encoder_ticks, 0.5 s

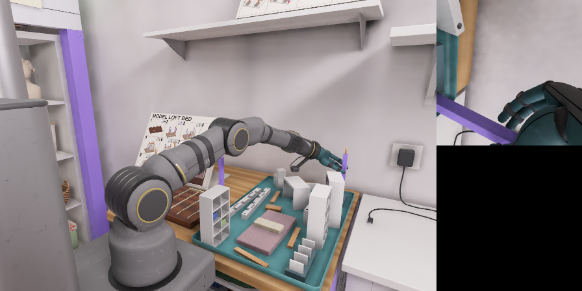R joints 13 66 2 44 -78 34 20, 709 -278 113, 0 -87 -50, 100 0 0, 25, tips 12 21 105, 20 58 105, 6 58 105. Torso joints 490. Base. Camera -252 -389 438, 81 53 -26, 54 -84 -2
2200,2795,2066,2546,1159,2438,2272,25,12,21,105,20,58,105,6,58,105,490,0,0,2048

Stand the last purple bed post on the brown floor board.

2200,2796,2066,2543,1160,2437,2270,8,12,30,105,20,49,105,6,49,105,490,0,0,2048
